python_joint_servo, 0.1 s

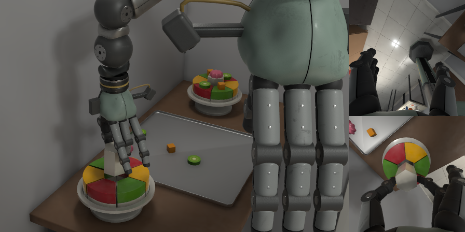R joints 87 31 -109 77 -70 2 14, 593 -220 163, -1 0 -100, -54 84 0, 42, tips 0 -31 145, 23 88 139, 0 28 146, -23 90 139. L joints -10 137 23 117 -71 43 -132, 430 359 515, 0 0 -100, 0 -100 0, 126, tips 0 76 145, 23 -74 147, 0 -74 147, -23 -74 147. Torso joints 863. Base. Camera 542 699 741, -7 -88 -47, -100 6 4
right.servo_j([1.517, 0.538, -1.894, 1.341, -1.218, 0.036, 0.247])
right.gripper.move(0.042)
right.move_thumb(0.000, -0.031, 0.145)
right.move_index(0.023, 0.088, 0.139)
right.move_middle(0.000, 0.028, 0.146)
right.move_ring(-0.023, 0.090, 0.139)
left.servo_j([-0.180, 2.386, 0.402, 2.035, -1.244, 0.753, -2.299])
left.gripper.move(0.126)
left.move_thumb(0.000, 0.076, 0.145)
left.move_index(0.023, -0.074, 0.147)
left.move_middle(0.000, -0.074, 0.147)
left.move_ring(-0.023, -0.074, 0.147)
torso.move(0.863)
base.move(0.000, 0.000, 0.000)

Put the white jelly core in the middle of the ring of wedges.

right.servo_j([1.518, 0.538, -1.894, 1.340, -1.217, 0.036, 0.245])
right.gripper.move(0.027)
right.move_thumb(0.000, -0.028, 0.144)
right.move_index(0.023, 0.089, 0.139)
right.move_middle(0.000, 0.023, 0.145)
right.move_ring(-0.023, 0.094, 0.136)
left.servo_j([-0.181, 2.386, 0.401, 2.034, -1.244, 0.752, -2.300])
